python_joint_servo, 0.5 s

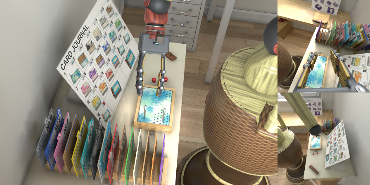R joints -5 4 37 115 55 54 15, 364 214 953, -25 64 -73, 85 51 16, 49. Torso joints 224. Camera 99 953 1876, 24 -59 -77, -90 -43 5
arm.servo_j([-0.089, 0.072, 0.652, 2.003, 0.960, 0.937, 0.257])
arm.gripper.move(0.049)
torso.move(0.224)

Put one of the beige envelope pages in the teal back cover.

arm.servo_j([-0.203, 0.192, 0.744, 1.990, 1.299, 1.070, 0.321])
arm.gripper.move(0.013)
